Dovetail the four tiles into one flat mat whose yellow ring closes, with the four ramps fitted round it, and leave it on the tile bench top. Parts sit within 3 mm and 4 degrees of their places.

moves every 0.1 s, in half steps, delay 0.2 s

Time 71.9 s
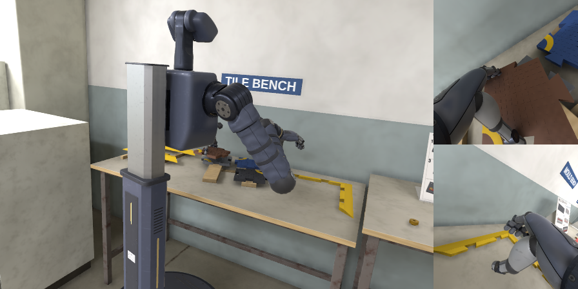C515 R598594591533587538587457523070t515504624i521589625m504589626r488589621l472591608e566600496 L504621653505600499462501408096t517528614i522383617m505380618r488376610l472392600e412554647

R500498498 B500500424
B500500421
R500498498 B500500419
Li499529507r501509504 B500500417
B500500416
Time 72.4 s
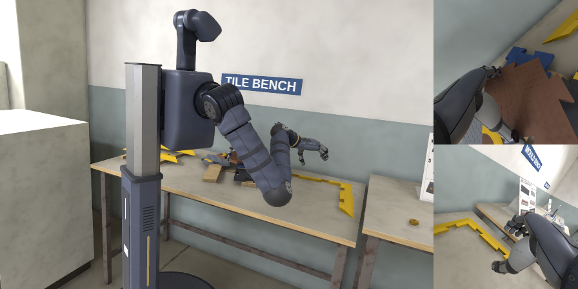C515 R613594551542587527590457498070t515504624i521589625m504589626r488589621l472591608e556599469 L540621637505600498438501422096t517528614i522383617m505380618r488376610l472392600e448554656

B500500415
R498500498 B500500416
B500500417
L500496500 B500500420
B500500423
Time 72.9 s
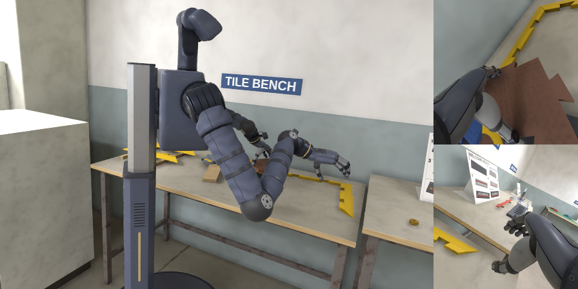C515 R615595503548587513585457470070t515504624i521589625m504589626r488589621l472591608e536599443 L572621607504600496416501445096t517528614i521383617m505380618r489376610l472392600e491554654

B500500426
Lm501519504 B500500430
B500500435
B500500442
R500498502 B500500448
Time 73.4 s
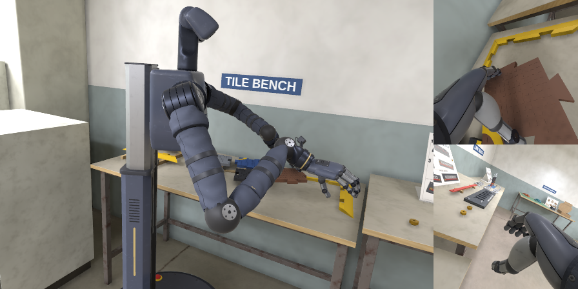C515 R604595462550587500574457448070t515504624i521589625m504589626r488589621l472591608e512599426 L592621574503600496405501470096t517528614i521383617m505380618r489376610l472392599e528554641

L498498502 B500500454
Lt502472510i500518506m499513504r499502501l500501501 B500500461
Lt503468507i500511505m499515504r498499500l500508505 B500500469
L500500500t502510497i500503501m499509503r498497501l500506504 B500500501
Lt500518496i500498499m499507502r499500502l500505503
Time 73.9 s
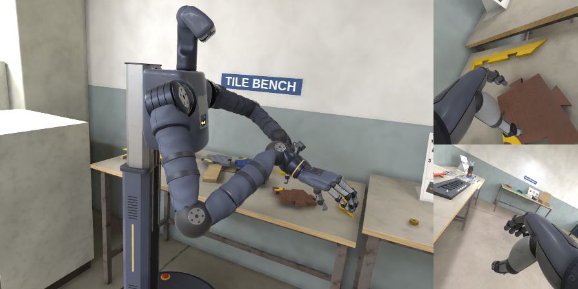C515 R592594438549587491564457436070t515504624i521589625m504589626r488589621l472591608e494599418 L600620551502600495401501487086t515506623i521409626m505399623r489383613l472392600e549554627

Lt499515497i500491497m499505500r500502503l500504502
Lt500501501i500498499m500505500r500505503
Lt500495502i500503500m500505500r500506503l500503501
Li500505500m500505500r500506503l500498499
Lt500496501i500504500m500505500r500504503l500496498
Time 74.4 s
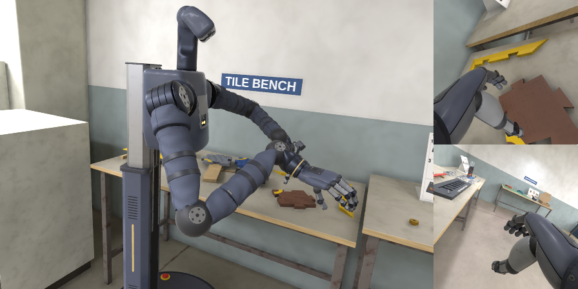C515 R593594441549587491564457437070t515504624i521589625m504589626r488589621l472591608e494600418 L599620553502600495401501486087t515513623i521409625m504412625r487385617l472401605e549554627

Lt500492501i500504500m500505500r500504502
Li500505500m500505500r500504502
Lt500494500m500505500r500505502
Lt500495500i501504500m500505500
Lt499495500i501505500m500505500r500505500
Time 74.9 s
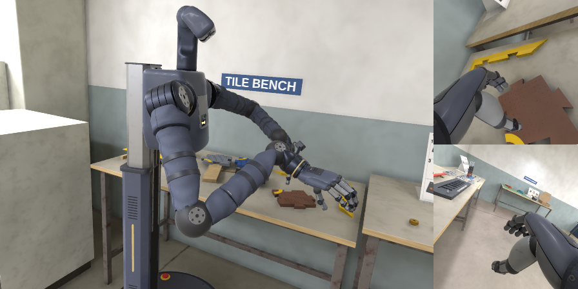C515 R593594440549587491564457437070t515504624i521589625m504589626r488589621l472591608e494600418 L599620553502600495401501486070t515503624i520417626m504420625r487392621l472398603e549554627

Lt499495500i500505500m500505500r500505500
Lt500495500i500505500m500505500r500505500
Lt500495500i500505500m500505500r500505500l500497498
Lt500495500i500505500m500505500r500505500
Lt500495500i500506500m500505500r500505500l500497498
